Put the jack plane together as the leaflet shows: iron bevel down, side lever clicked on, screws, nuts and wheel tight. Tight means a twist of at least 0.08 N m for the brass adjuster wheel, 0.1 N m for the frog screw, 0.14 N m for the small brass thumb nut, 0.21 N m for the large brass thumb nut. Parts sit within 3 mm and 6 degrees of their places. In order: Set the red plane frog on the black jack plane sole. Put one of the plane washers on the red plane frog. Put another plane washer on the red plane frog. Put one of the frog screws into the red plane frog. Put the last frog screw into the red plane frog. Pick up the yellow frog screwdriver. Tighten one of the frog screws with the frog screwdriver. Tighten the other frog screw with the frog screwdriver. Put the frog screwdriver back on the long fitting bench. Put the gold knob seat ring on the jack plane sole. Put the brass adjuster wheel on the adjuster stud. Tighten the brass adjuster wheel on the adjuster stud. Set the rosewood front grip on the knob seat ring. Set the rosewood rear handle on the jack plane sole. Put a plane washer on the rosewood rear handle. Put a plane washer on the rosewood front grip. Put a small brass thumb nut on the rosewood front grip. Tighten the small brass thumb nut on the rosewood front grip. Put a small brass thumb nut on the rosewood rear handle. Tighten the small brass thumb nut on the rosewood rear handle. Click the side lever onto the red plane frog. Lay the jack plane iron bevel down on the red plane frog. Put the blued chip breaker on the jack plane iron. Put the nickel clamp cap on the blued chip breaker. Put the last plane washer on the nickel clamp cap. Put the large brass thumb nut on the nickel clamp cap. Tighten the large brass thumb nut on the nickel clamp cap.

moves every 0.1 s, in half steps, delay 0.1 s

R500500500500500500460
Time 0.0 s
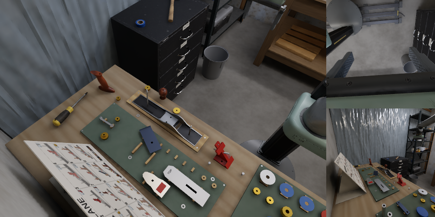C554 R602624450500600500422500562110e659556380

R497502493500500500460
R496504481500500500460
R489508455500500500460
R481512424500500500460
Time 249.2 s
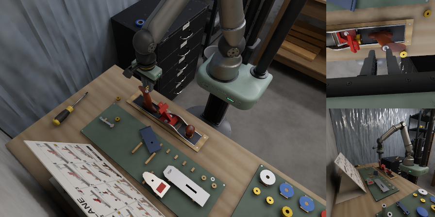C554 R492666394501600502420500560020e550560443

R562510421500486500500
R563520417498484500500
R565520416498486500500
R564520420500486500500
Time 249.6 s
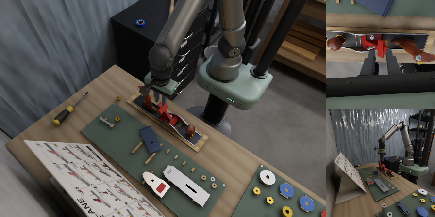C554 R506668377501600502414500551020e550560439

R565520418498484500500
R565520418498484500500
R565520418498486500500
R565520418498486500500
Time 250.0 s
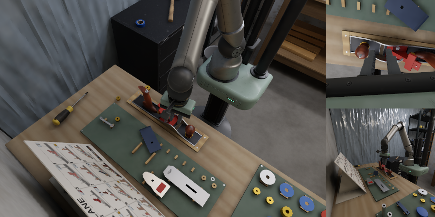C554 R520672358500600501409500541020e546563430

R565520418500486500500e479526446
R565520418500486500500e480528440
R563520417498484500500e487530438
R564518420498484500500e494532435
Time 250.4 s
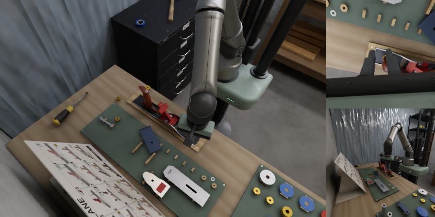C554 R535677340500600501405500530020e542569417

R565520418498486500500e498534432
R565520418498486502500e503538429
R562524423498486502500
R548540441498488500500
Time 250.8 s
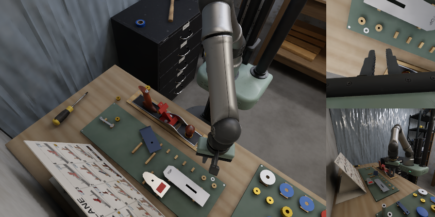C554 R549681321500600501402500519020e541577401

R529554461
R512546482498498500500
R505526495
R500512502
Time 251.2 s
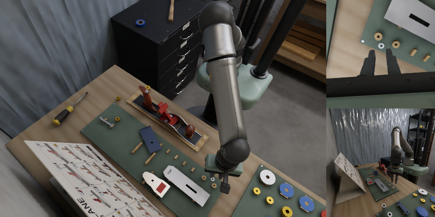C554 R555691314500600500401500515020e542585391

hold
hold
hold
R498518500500500500497
